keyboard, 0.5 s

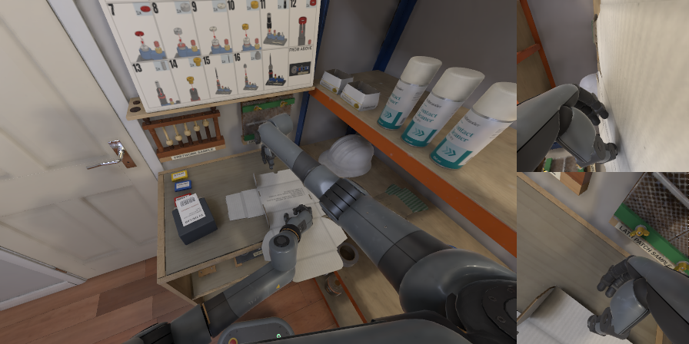R 48 578 595, 8 95 -30, -28 31 91, 41, tips 17 18 123, 26 75 124, 6 75 125, -13 40 67. L 137 626 367, -17 55 82, -95 13 -29, 40, tips 17 -18 123, 26 -76 124, 6 -75 124, -13 -40 67. Base. Head -7 47. Camera 653, 0 73 68, 100 0 0

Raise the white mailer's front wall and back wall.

R> d7 f23 s13 k1 q1 L> f1 x1 thumb 0 0 1 index 0 0 1
